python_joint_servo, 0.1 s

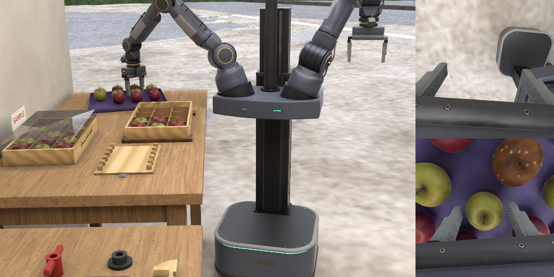R joints 60 25 -45 95 27 49 6, 33 -638 41, 0 0 -100, -86 51 0, 68. L joints -17 -20 -31 110 -30 84 -11, 252 399 252, 0 0 -100, 0 -100 0, 110. Torso joints 522. Base. Camera 2260 348 578, -91 -26 -31, -27 96 -3
right.servo_j([1.049, 0.435, -0.788, 1.662, 0.479, 0.855, 0.105])
right.gripper.move(0.068)
left.servo_j([-0.291, -0.356, -0.542, 1.920, -0.525, 1.461, -0.189])
left.gripper.move(0.110)
torso.move(0.522)
base.move(0.000, 0.000, 0.000)

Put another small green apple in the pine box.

right.servo_j([1.057, 0.446, -0.779, 1.669, 0.492, 0.838, 0.095])
